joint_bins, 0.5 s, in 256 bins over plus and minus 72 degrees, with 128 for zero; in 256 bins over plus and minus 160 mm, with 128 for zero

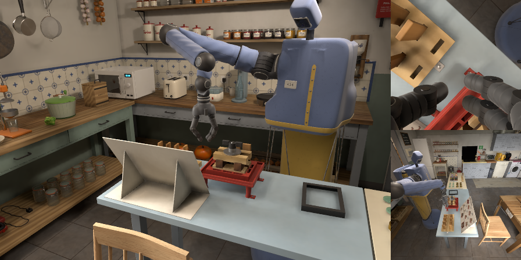R joints 127 56 -128 132 -72 10 24, 566 -326 1022, 0 1 -100, -74 68 1, 18, tips 0 -21 177, 15 19 178, -15 19 178. Torso joints 710. Base. Camera 1665 417 1520, -76 -55 -33, -58 81 -3

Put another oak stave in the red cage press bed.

128 142 120 118 124 122 158 30 128 128 128 128 128 128 128 128 128 128 128 128 128
